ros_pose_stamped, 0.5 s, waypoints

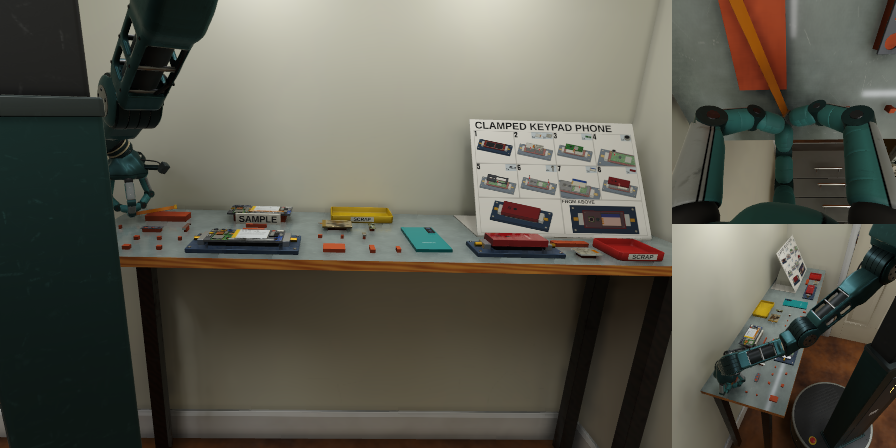R 125 563 15, 0 1 -100, -95 -32 -1, 4, tips 0 -9 132, 13 8 140, -5 3 132. Base. Camera -163 -530 296, 64 72 -28, 75 -66 3
pose: {position: {x: 0.1255, y: 0.5633, z: 0.0150}, orientation: {x: -0.813, y: 0.582, z: 0.002, w: 0.007}}
gripper: {position: 0.0035}
thumb: {thumb_x: 0.0000, thumb_y: -0.0089, thumb_z: 0.1325}
index: {index_x: 0.0133, index_y: 0.0077, index_z: 0.1397}
middle: {middle_x: -0.0052, middle_y: 0.0030, middle_z: 0.1323}
base: {forward: 0.0000, left: 0.0000, turn_left: 0.000}

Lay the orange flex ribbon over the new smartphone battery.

pose: {position: {x: 0.1261, y: 0.5639, z: 0.0233}, orientation: {x: -0.815, y: 0.561, z: 0.072, w: 0.123}}
gripper: {position: 0.0000}
thumb: {thumb_x: 0.0000, thumb_y: -0.0069, thumb_z: 0.1327}
index: {index_x: 0.0024, index_y: 0.0017, index_z: 0.1297}
middle: {middle_x: -0.0032, middle_y: 0.0020, middle_z: 0.1313}
base: {forward: 0.0001, left: 0.0000, turn_left: 0.000}
